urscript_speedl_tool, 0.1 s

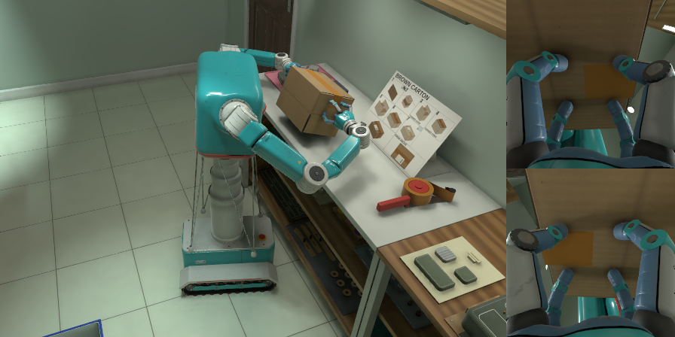R 357 939 1615, -36 -3 93, -85 43 -31, 66, tips 0 -40 123, 40 0 123, 0 39 123, -40 0 123. L 246 935 1887, 39 -3 -92, 83 -43 37, 67, tips 0 40 123, 40 0 123, 0 -41 123, -39 0 123. Base. Camera 1112, 1 61 79, 100 -2 0

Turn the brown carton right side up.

speedl(in_tool([-0.010, -0.020, -0.002, 0.00, 0.13, 0.70]), a=5) # right
rq_move(121) # right
set_thumb([0.000, 0.000, 0.000]) # right
set_index([0.000, 0.000, 0.000]) # right
set_middle([0.000, 0.000, 0.000]) # right
set_ring([0.000, 0.000, 0.000]) # right
speedl(in_tool([-0.011, 0.026, 0.003, -0.03, 0.03, -0.74]), a=5) # left
rq_move(119) # left
set_thumb([0.000, 0.000, 0.000]) # left
set_index([0.000, 0.000, 0.000]) # left
set_middle([0.000, 0.011, 0.011]) # left
set_ring([0.000, 0.000, 0.000]) # left
set_base([0.000, 0.000, 0.00])
